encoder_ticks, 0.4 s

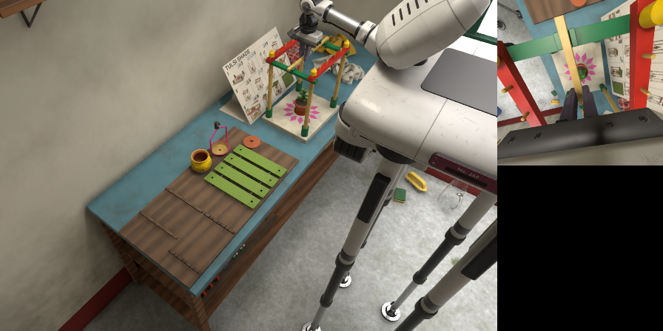R joints 89 101 -81 86 -80 98 -89, 637 -400 345, 2 -1 -100, 100 -6 2, 11. Torso joints 687. Base. Camera 53 775 1189, 38 -52 -76, -81 -59 -1
3063,3201,1123,3022,1142,3165,1038,11,687,0,0,2048

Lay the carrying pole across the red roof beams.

3053,3200,1112,3012,1141,3172,1037,0,687,0,0,2048
